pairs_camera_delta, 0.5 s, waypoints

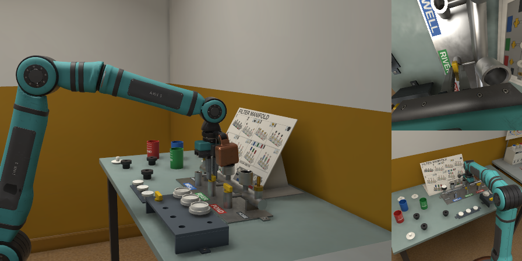R 55 153 1342, 0 99 16, 93 -6 35, 11. Camera 439, 0 -99 -16

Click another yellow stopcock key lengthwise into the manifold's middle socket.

position x=+1 y=+1 z=-1 rotation rx=+0.2 ry=+0.0 rz=+0.3 grip=+19
